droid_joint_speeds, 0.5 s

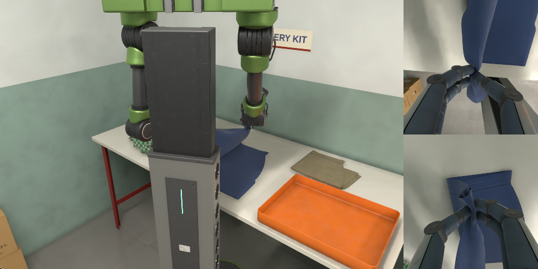R joints -1 16 79 35 -76 116, 600 -149 953, 0 0 -100, -46 -89 0, 1, tips 0 -6 146, 12 13 146, -12 13 147. L joints -24 -14 133 44 -113 107, 290 51 1066, 0 0 -100, -46 -89 0, 0, tips 0 10 144, 12 -3 146, -12 -4 147. Torso joints 790. Base. Camera -1075 -331 1704, 87 24 -43, 25 -97 -2

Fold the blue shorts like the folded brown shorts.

[0.04, -0.02, -0.04, 0.02, 0.02, -0.06, 1.00, 0.000, 0.000, 0.000, 0.000, 0.000, 0.000, 0.000, 0.000, 0.000, -0.12, -0.06, -0.11, -0.06, 0.18, -0.05, 1.00, 0.000, 0.000, 0.000, 0.000, 0.000, 0.000, 0.000, 0.000, 0.000, 0.000, 0.000, 0.000, 0.000]
